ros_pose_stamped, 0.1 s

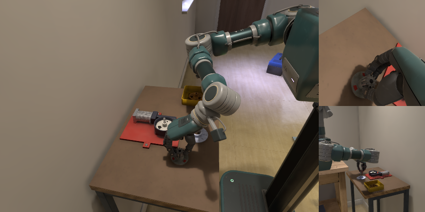R 419 227 41, 0 0 -100, 99 13 -1, 20, tips 15 29 124, 24 62 125, 7 64 125, -10 40 61, -21 40 55. Base. Camera 372 604 521, 21 -76 -61, -97 -22 -6
pose: {position: {x: 0.4194, y: 0.2270, z: 0.0410}, orientation: {x: -0.660, y: -0.751, z: 0.003, w: 0.001}}
gripper: {position: 0.0195}
thumb: {thumb_x: 0.0153, thumb_y: 0.0286, thumb_z: 0.1242}
index: {index_x: 0.0243, index_y: 0.0624, index_z: 0.1253}
middle: {middle_x: 0.0067, middle_y: 0.0638, middle_z: 0.1251}
ring: {ring_x: -0.0096, ring_y: 0.0401, ring_z: 0.0608}
little: {little_x: -0.0210, little_y: 0.0400, little_z: 0.0550}
base: {forward: 0.0000, left: 0.0000, turn_left: 0.000}

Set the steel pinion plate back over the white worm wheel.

pose: {position: {x: 0.4195, y: 0.2264, z: 0.0539}, orientation: {x: -0.659, y: -0.752, z: 0.003, w: 0.000}}
gripper: {position: 0.0046}
thumb: {thumb_x: 0.0168, thumb_y: 0.0438, thumb_z: 0.1194}
index: {index_x: 0.0232, index_y: 0.0561, index_z: 0.1226}
middle: {middle_x: 0.0062, middle_y: 0.0564, middle_z: 0.1223}
ring: {ring_x: -0.0097, ring_y: 0.0402, ring_z: 0.0581}
little: {little_x: -0.0209, little_y: 0.0398, little_z: 0.0540}
